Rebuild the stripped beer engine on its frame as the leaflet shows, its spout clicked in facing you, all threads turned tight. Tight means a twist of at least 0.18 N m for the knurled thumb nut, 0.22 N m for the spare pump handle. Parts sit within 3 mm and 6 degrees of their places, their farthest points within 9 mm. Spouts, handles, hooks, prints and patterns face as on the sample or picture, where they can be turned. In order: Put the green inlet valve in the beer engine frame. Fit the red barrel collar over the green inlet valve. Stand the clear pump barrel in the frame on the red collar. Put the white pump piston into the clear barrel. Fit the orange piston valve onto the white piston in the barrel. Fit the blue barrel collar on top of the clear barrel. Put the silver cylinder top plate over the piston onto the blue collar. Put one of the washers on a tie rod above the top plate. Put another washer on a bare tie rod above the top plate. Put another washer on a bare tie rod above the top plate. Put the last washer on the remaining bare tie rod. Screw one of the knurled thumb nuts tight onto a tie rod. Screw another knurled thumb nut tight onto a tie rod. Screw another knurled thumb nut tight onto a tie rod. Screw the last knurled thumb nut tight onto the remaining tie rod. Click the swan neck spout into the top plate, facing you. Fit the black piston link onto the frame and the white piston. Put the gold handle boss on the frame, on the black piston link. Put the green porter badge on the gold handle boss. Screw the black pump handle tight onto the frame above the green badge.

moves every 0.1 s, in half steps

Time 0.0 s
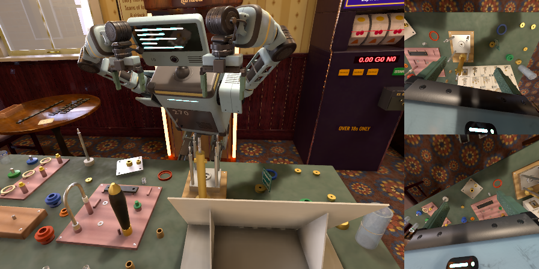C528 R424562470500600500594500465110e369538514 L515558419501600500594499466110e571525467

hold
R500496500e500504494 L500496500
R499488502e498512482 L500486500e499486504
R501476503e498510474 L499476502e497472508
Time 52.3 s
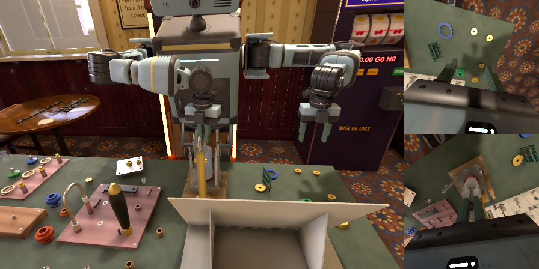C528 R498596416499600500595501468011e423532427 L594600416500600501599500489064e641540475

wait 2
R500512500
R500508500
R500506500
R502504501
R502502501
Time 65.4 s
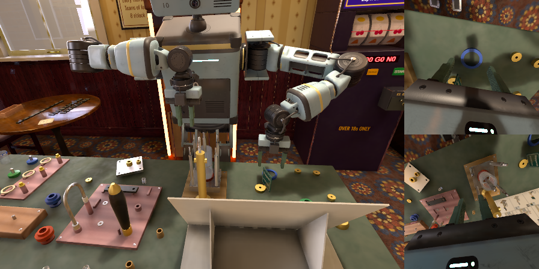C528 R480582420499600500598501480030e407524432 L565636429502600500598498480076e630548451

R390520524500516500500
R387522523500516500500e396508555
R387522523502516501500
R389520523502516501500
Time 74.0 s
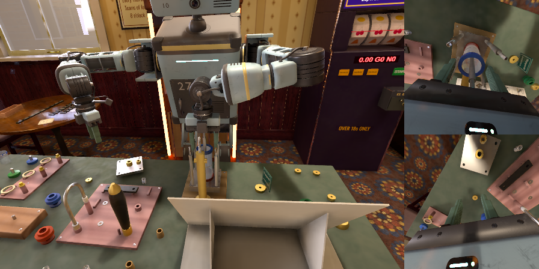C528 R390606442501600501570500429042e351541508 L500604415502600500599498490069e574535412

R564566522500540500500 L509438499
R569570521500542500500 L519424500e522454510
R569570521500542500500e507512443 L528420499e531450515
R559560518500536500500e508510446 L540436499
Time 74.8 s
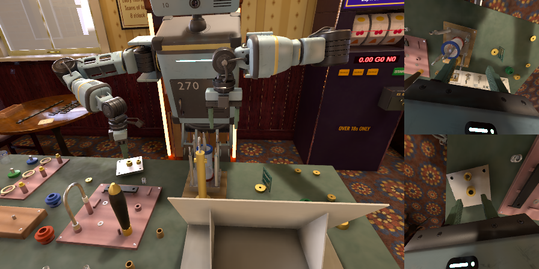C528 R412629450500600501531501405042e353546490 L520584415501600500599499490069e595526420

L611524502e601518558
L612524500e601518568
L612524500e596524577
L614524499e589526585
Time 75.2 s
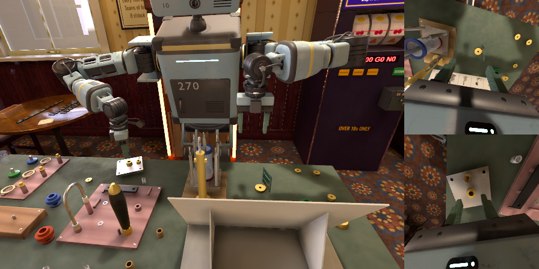C528 R412629450500600501530501405042e353547490 L544589415501600500599499490069e618531435

L614524499e579524590
L612524500
L612524500
L612524500
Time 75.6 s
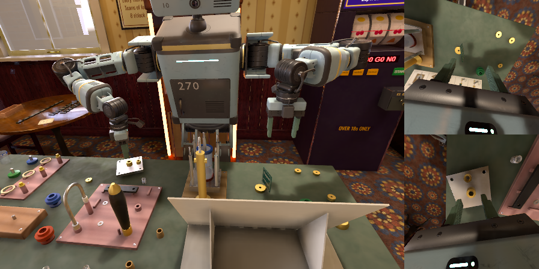C528 R412629450500600501530501405042e353547490 L566594416501600501599500489069e634536456

L608522499
L591518499
L572516499
L549510498
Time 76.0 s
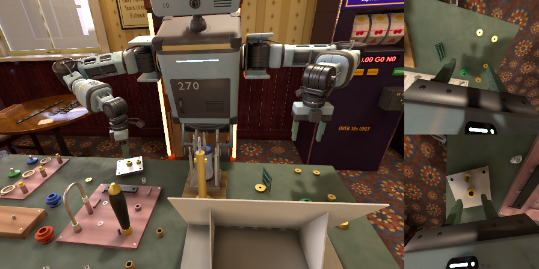C528 R412629450500600501530501405042e353547490 L590599416500600501599500489069e640540473

L530506500
L513502498
hold
L500500500
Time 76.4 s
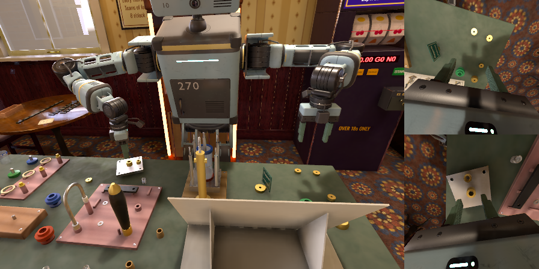C528 R412629450500600501530501405042e353547490 L594600416501600501599500489069e641540475

hold
hold
R500508500
R500516500
R499530502501502498500
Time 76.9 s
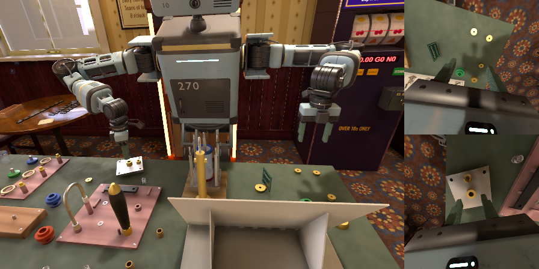C528 R412631450500600501530501405042e354547490 L594600416501600501599500490069e641540476

R499542502
R499544502
R500538500
R500528500
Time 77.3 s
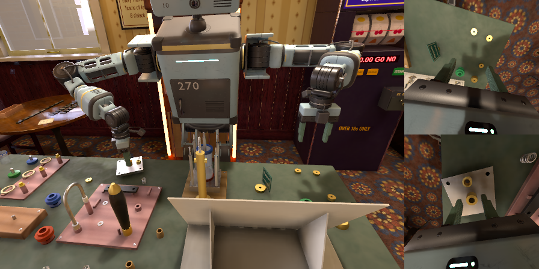C528 R412640450500600501530501404042e355550488 L594600416501600501599500490069e641540475

R500518500
R500508500
hold
hold
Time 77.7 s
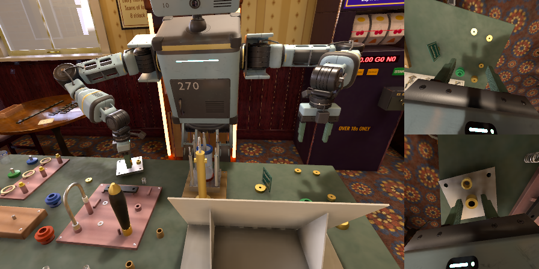C528 R412642450500600501530501404042e355551487 L594600416501600501599500490069e641540475

R500500500500500500460
R500500500500500500460
R500500500500500500460
hold
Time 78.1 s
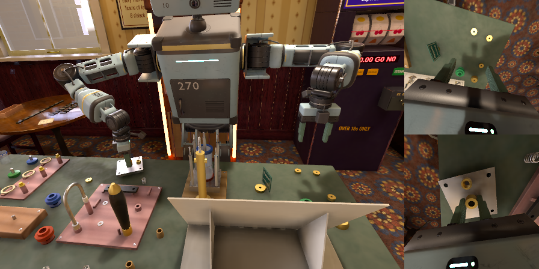C528 R412642450500600501530501404026e355551487 L594600416501600501599500490069e641540475

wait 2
R503490499
R503478497
R508456488500496500500e500480494
R518438479500490500500
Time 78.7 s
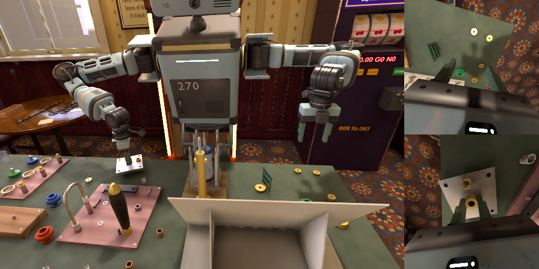C528 R413637449500600502531501405026e355550487 L594600416501600501599499490069e641540475

R537430460500484500500
R552430448500476500500
R563430439500472500500
R572432438500470500500
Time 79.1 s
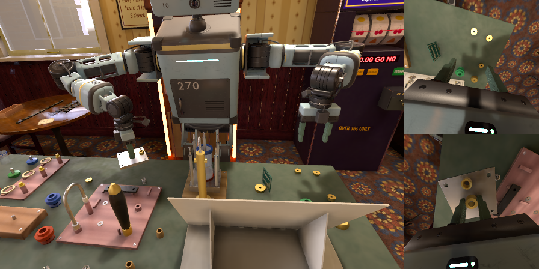C528 R423622438500600502546502411026e359545474 L594600416501600501599499490069e641540475

R577432442500468500500e550468409
R578430444498466499500e554466417
R581430449498468499500e558464423
R583432456500468500500e565464427
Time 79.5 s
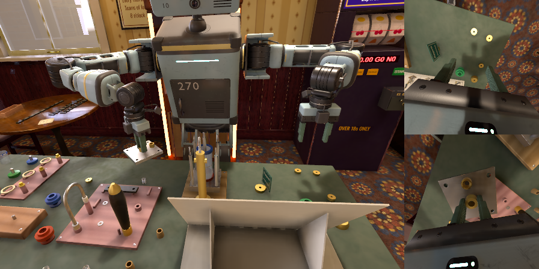C528 R438609427500600501564501424026e371538455 L594600416501600501599499490069e641540475

R585430461500466500500e569464433
R588430465498466499500e571464440
R590432472498468499500e576466446
R591430476500468500500e578466451
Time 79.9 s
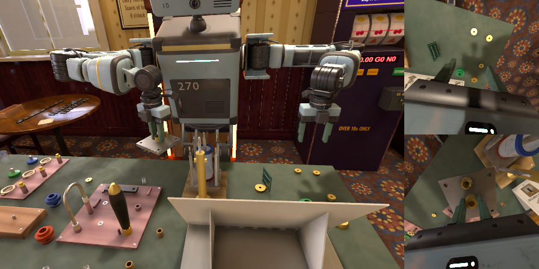C528 R459593419499600501583502445026e387531441 L594600416501600501599499490069e641540475

R591432482500466500500e583464456 L500500500
R595438488500466500500e585470461
R600448492498466499500e588476467
R598468498500468500500e593484470
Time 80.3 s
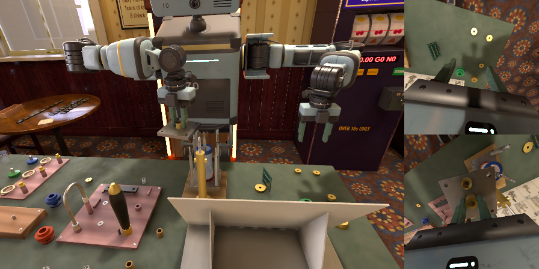C528 R480580415498600501595502468026e406524432 L594600416501600501599499490069e641540475

R586488502501472498500e579492478
R571500503501476498500
R547504504498484499500
R528504503498492499500
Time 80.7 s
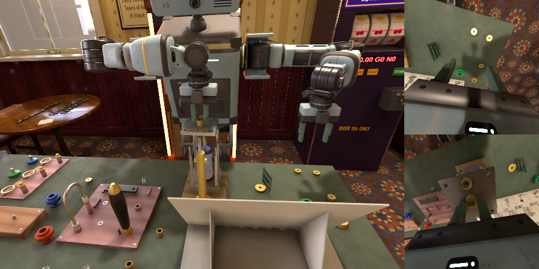C528 R496579416498600501599502486026e421524429 L594600416501600501599499490069e641540475

R512500502
hold
hold
R500504500
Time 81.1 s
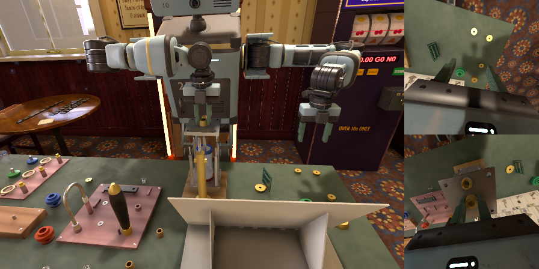C528 R498579416499600500599501487026e422524428 L594600416501600501599500490069e641540475

R500510500500498500500
R500516500
R500516500
R499516502
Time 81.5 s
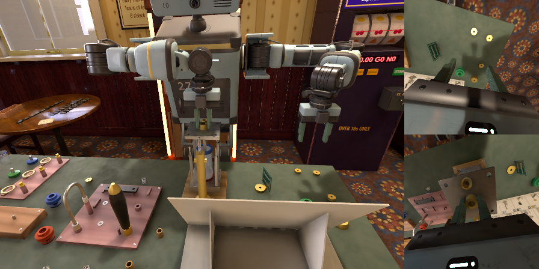C528 R498583416499600500599501488026e422526428 L594600416501600501599500490069e641540475

R499516502
R500516500
R500512500
hold
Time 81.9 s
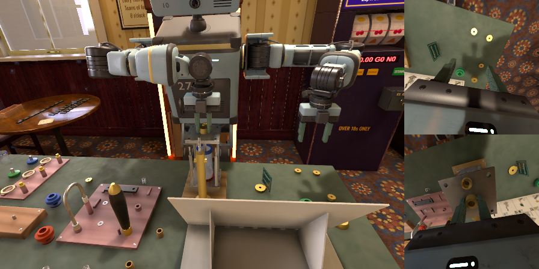C528 R498587416499600500599502488026e422528428 L594600416501600501599500490069e641540475

hold
hold
R500504500
R500512500
R499518502
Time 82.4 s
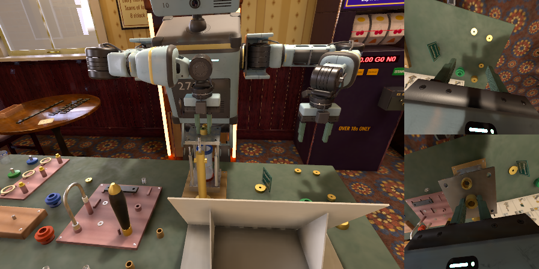C528 R498588416499600500599501488026e422529428 L594600416501600501599500490069e641540475

R497522501
R497522501
R500516500
R500508500
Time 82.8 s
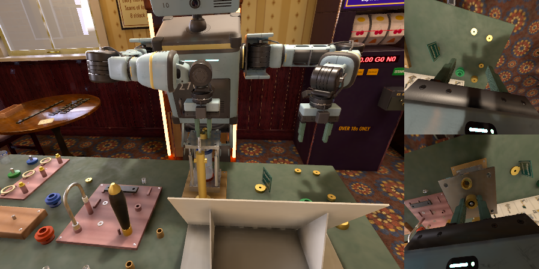C528 R497592416499600500599501488026e422531427 L594600416501600501599500490069e641540475

hold
hold
R500510500
R500520500
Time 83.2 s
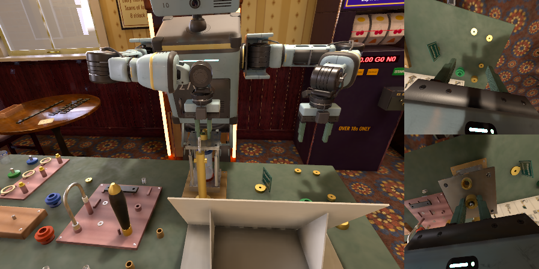C528 R498593416499600500599501488026e422532427 L594600416501600501599500490069e641540475

R497526501
R497526501
R500524500
R500518500
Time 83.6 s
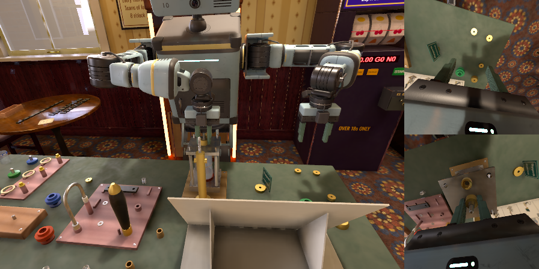C528 R497599416499600500599501488026e422535427 L594600416501600501599500490069e641540475

R500510500
hold
hold
R500506500502500501512
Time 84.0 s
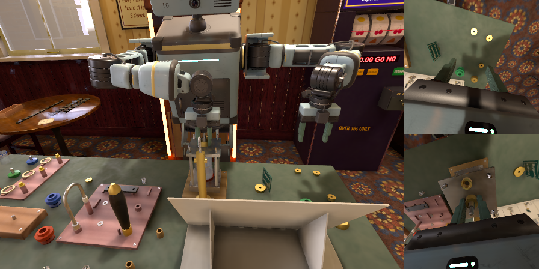C528 R497600416499600500599501488026e423535427 L594600416501600501599500490069e641540475

hold
hold
hold
R500494500
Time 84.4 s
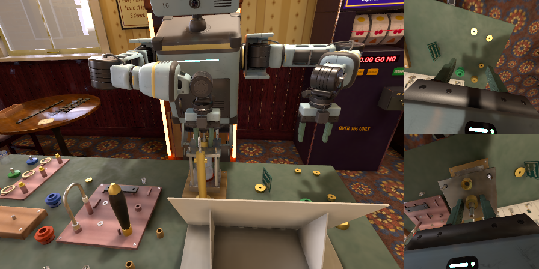C528 R497600416498600501599502488038e423536427 L594600416501600501599500490069e641540475

R500484500
R498464499
R496442499
R489434494500504500507
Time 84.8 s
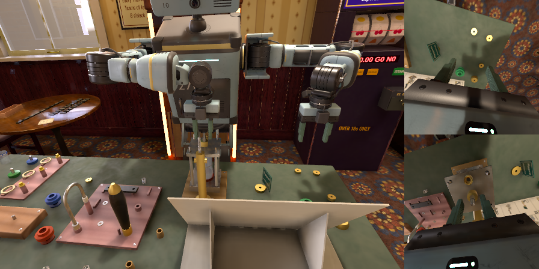C528 R497591416499600501599502488038e422532427 L594600416501600501599500490069e641540475

R479444488500510500500e480460508
R458466479500516500500e463474510
R440490471500522500500
R423514461500528500500
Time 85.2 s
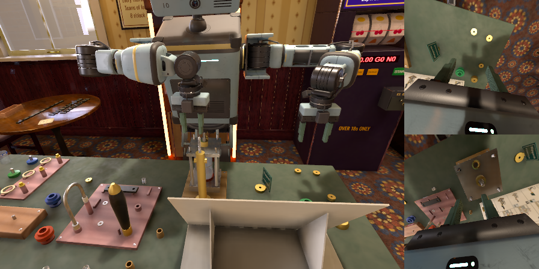C528 R487585411499600501596501474045e414527429 L594600416501600501599500490069e641540475

R410532454500534500500
R402542452500538500500
R400546451500538500500
R400548451500538500500
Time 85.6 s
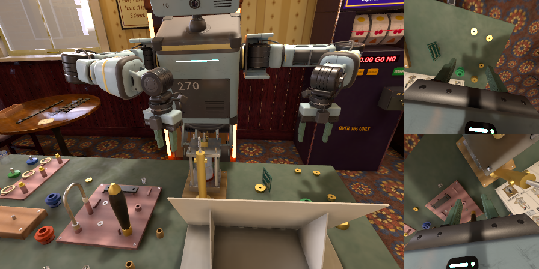C528 R465594400500600501585501448045e399532434 L594600416501600501599500490069e641540475

R400548451500538500500e447520526
R400546451499538502500
R400546451499536502500
R400546453500536500500
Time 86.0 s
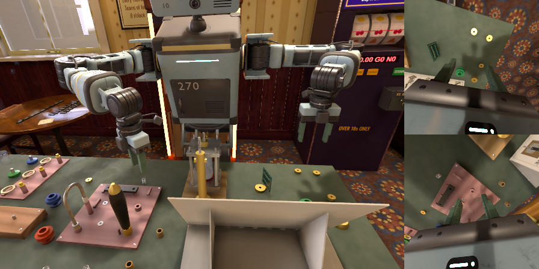C528 R443605390500600501567501426045e388537440 L594600416501600501599500490069e641540475

R400546451498538499500
R402548452499538502500
R404550452499536502500
R411554457500534500500
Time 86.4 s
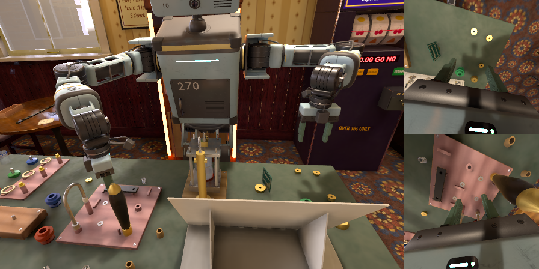C528 R422615379500600501543501410045e384543443 L594600416501600501599500490069e641540475

R427562467500528500500
R449568476498520499500
R473572487497510501500
R487562494499504502500
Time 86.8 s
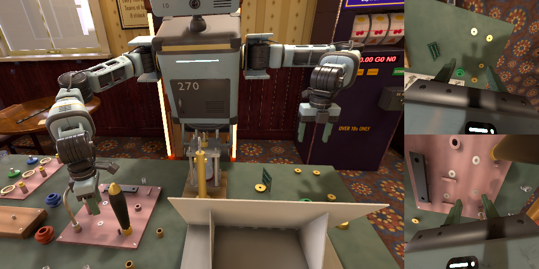C528 R412630375500600501531501405045e385551443 L594600416501600501599499490069e641540475

R497542497
R501522498
hold
hold
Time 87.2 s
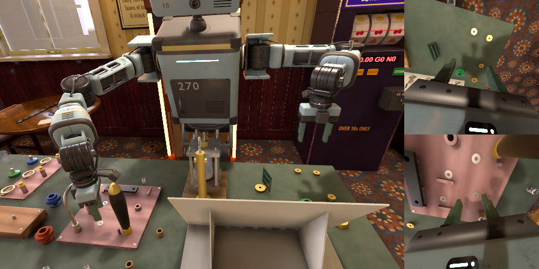C528 R412634374500600501531501405045e387555442 L594600416501600501599500490069e641540475

hold
R500500500
R500502500500500500483
R501510496500498500500
R503522492500496500500
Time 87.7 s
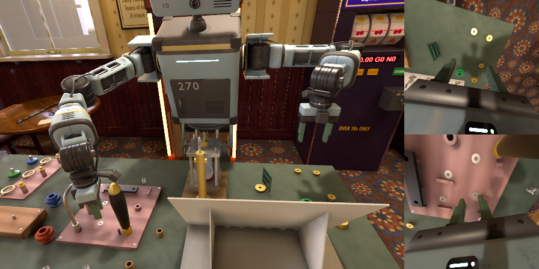C528 R412635374500600501531501405029e387555442 L594600416501600501599500490069e641540475

R503534491500494500500
R503542491498492499500
R500536494
R501524498
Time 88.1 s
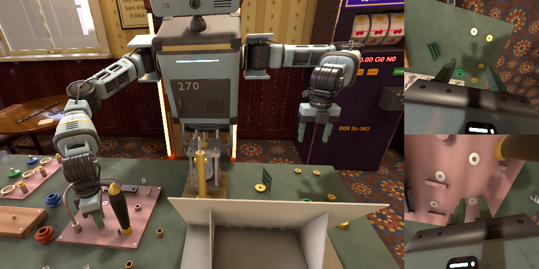C528 R412643372501600500536500407028e391560441 L594600416501600501599500490069e641540475

R500510500
hold
hold
R500506500500500500472
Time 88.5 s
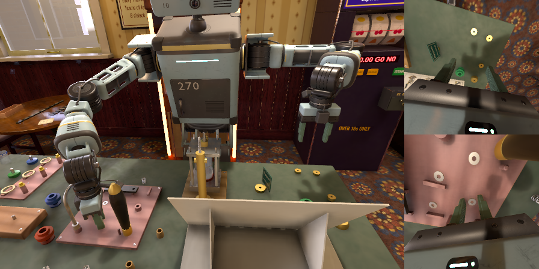C528 R412644372500600500536500407028e392560441 L594600416501600501599500490069e641540475

hold
hold
hold
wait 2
R500496500e499490497
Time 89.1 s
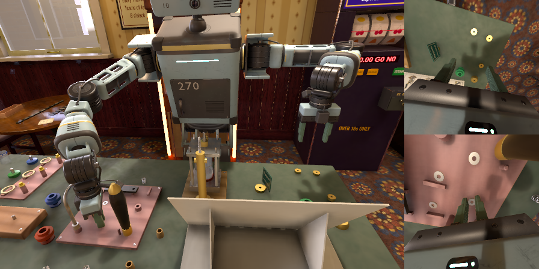C528 R412644372500600500536500407016e392560441 L594600416501600501599500490069e641540475

R500482500
R501452498
R502430501
R508406503500498500500
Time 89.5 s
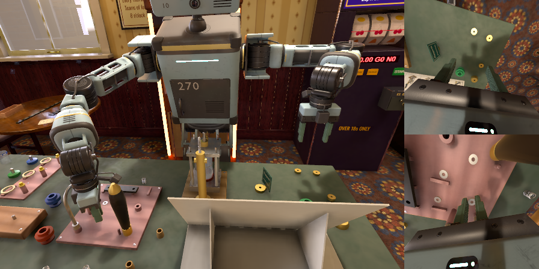C528 R412634372500600499536499407016e389554441 L594600416501600501599500490069e641540475

R516398508502492501500
R533406515502484501500
R552422526500478500500
R574438536500470500500
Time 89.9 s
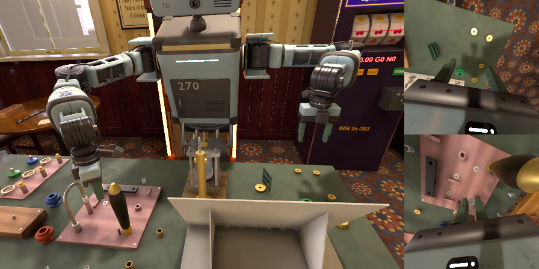C528 R420614376500600500546500411016e385544443 L594600416501600501599500490069e641540475

R591448544502462501500
R600456547503458499500
R604462548501456498500e522474484
R603464550500456500500
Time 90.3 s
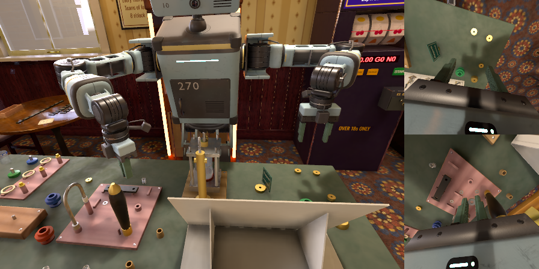C528 R441604386500600500571500429016e388538440 L594600416501600501599499490069e641540475

R603462552500456500500
R603462550503458499500
R601464549503458499500
R601466549500458500500
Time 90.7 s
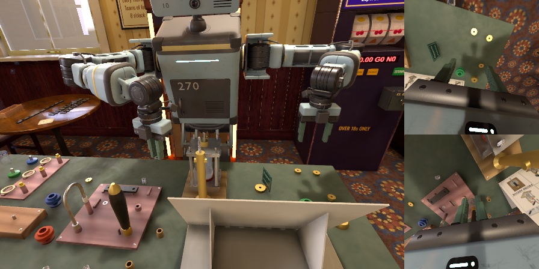C528 R463596397500600501590501456016e397534435 L594600416501600501599499490069e641540475

R598470548500458500500
R583482541500464500500e556488479
R569496532501472498500e550492483
R547504523503480499500
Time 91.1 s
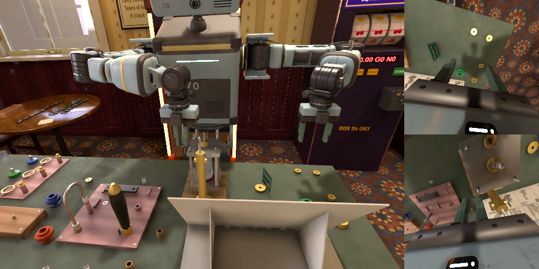C528 R482592406499600500598501482016e409531430 L594600416501600501599499490069e641540475

R527504513500488500500
R511504506
hold
R500500500
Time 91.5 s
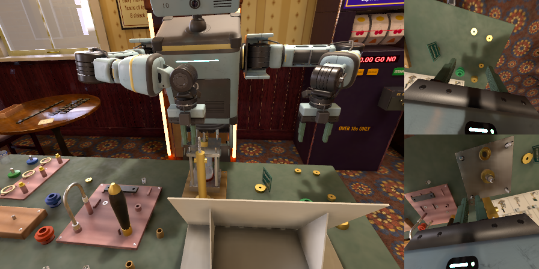C528 R486593408499600500599501488016e412531429 L594600416501600501599500490069e641540475

hold
R500500500
R500508500502500501500
R500516500
R500518500
R498514499
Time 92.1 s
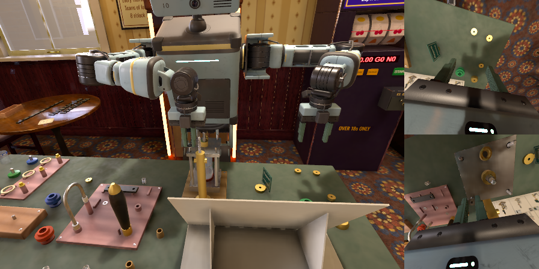C528 R486596408499600501599501488016e413533429 L594600416501600501599500490069e641540475

R500508500
R500504500
hold
hold
R500506500
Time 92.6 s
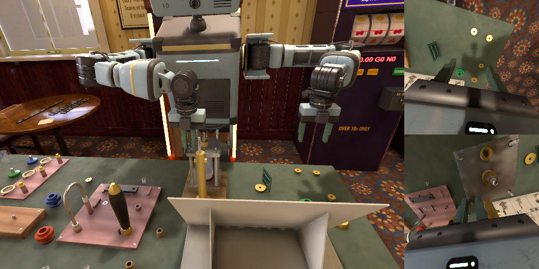C528 R485597408499600501599501488016e413534429 L594600416501600501599500490069e641540475

R500514500
R500516500
R500514500
R500508500
